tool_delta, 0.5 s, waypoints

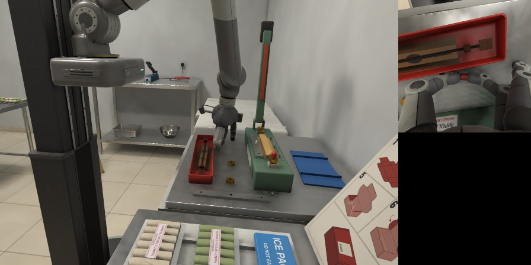R 92 360 905, -9 99 7, 30 -4 95, 11, tips 0 -20 158, 30 109 169, 0 14 159, -30 113 165. Base. Camera 366, 1 32 95, 100 -3 0

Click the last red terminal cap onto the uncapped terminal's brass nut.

R499500492500500500489t500504498i500490505m500493497r500490506 B500500500
